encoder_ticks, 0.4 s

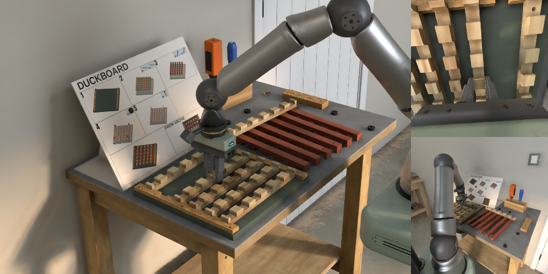R joints -39 32 -2 95 1 52 -53, 470 334 32, 0 0 -100, 100 0 0, 21. Torso joints 412. Base. Camera -463 1446 897, 58 -67 -46, -77 -64 -4
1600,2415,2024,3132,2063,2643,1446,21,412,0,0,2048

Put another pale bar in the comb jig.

1601,2415,2025,3132,2064,2643,1445,33,412,0,0,2048
